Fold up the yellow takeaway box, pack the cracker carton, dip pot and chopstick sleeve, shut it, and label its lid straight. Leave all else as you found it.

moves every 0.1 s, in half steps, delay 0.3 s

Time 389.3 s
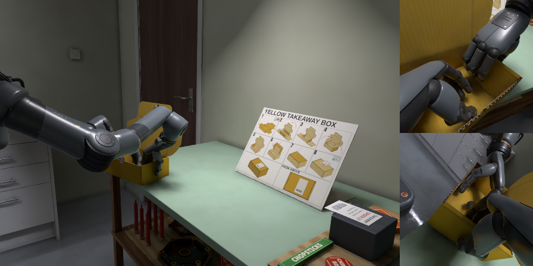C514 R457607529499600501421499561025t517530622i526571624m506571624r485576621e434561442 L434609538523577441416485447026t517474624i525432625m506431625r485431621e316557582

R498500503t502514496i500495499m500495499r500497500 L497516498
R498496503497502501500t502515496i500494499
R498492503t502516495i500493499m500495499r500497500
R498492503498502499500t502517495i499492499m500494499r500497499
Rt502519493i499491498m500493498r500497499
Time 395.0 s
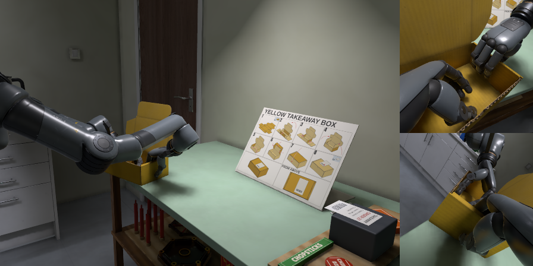C514 R459609528475595519425468559005t516539622i525560623m506560624r486561621e433563443 L434609538523577441416485447026t517474624i525432625m506431625r486433620e316557583

R505490496517500524500t503515495i500496499m500499500r500499500 Lr500494502
Rt503518494i500496499
Rt503517494 L497514498r500493503
R500500500503500502500r500498499
hold
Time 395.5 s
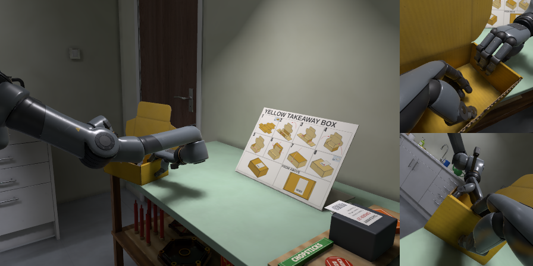C514 R459607528456584533434445552010t516534623i525562623m506559624r486561621e433562448 L434609538523577440416484447026t517474624i525432625m506431625r486433620e316557582

hold
Lr499492502
R500504500t503516495m500499499
R500510500 L497514498
R500514500
R500520500
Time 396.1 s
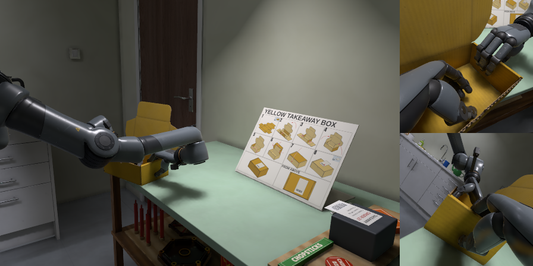C514 R459607528456584533434445552010t516534623i525562623m506560624r486561621e432562448 L434609538523577440416484447026t517474624i525432625m506431625r486432621e316557582

R500524500
R498528499t503514496i500494499
R498532499
R498536499
R498536499
